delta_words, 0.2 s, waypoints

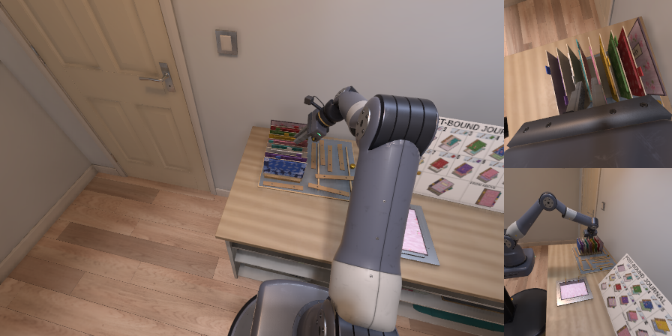R 176 559 610, -54 83 15, 20 -5 98, 16. Base. Camera 731, 0 77 64, 100 0 0

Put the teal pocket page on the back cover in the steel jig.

R right 2 down 11 near 2 tipnear 1 tipleft 1 B500500500
